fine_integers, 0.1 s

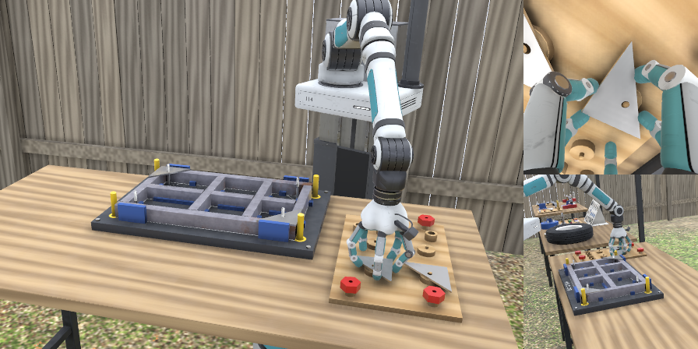R 581 404 10, 0 0 -100, 2 -100 0, 88, tips 0 -37 147, 51 -17 147, 27 37 146, -43 59 147, -35 -11 147. Base. Camera 1562 786 597, -76 -55 -35, -59 80 2
58060,40405,980,31395,373,-62,8797,0,-3718,14693,5141,-1654,14708,2671,3668,14619,-4321,5935,14658,-3549,-1125,14665,0,0,0

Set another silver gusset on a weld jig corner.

58060,40444,736,31406,377,-79,8708,0,-3628,14599,4939,-1661,14616,2616,3614,14720,-4352,5959,14652,-3403,-1130,14668,4,8,1
